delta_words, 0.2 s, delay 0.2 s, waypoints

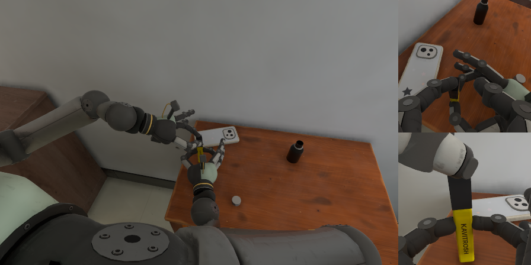R -28 613 449, -5 11 99, 100 -1 6, 14, tips 0 -18 128, 23 78 145, 0 14 130, -23 78 145. L -35 537 435, 82 56 11, 19 -9 -98, 19, tips 0 21 145, 23 -103 129, 0 -16 145, -23 -103 129. Camera 1408, -4 76 65, 100 5 0

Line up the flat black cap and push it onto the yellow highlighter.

R away 1 tipaway 0 close 14t500514492i500500500m500479486 L left 2 down 11 near 1 tipnear 1 tipleft 1 open 14t500503500i500500500m500487505r500500500
